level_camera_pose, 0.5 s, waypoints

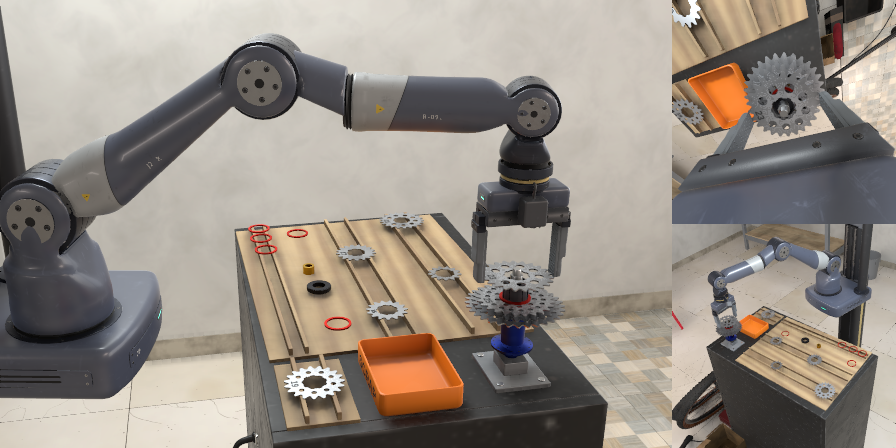R 240 463 1021, -1 100 -1, 98 1 17, 97. Base. Camera 624, -1 36 93, 100 1 0
R560616505499600499598501517097 B500500500

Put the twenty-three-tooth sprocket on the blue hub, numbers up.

R560617505499600500598501517087
